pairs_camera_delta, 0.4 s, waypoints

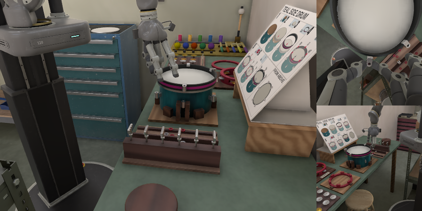R -14 -138 872, 10 90 43, 47 34 -82, 9, tips 0 -18 176, 30 101 173, 0 15 178, -30 100 174. Base. Camera 468, -2 -88 -47

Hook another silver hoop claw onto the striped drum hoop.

position x=+0 y=+7 z=+3 rotation rx=+0.1 ry=+0.1 rz=+0.1 grip=-9 thumb thumb_x=+0 thumb_y=+4 thumb_z=-1 index index_x=+0 index_y=+0 index_z=+0 middle middle_x=+0 middle_y=-6 middle_z=-2 ring ring_x=+0 ring_y=+0 ring_z=+0 | base forward=+0 left=+0 turn_left=+0.0
